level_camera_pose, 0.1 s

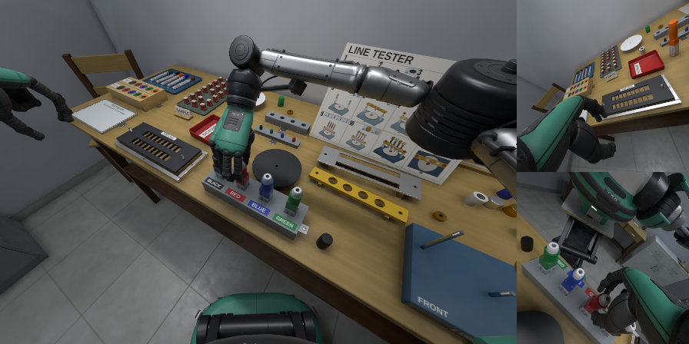R -39 313 262, -1 100 -1, -33 -2 -94, 35, tips 15 21 124, 24 71 125, 6 72 125, -10 40 66, -22 39 60. L -436 222 305, 0 100 0, -16 0 -99, 47, tips 15 -16 124, 24 -77 125, 7 -78 126, -10 -40 66, -21 -39 60. Base. Camera 428, 0 78 63, 100 -1 0
R490578316499600499467498406035t500500500i500500500m500500500r500500500l500500500 L391556326500600500484500401047t500500500i500500500m500500500r500500500l500500500 B500500500

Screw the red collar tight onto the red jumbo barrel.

R490578316500600499488499401035t500501500i500499500l500500499 Lt500499499
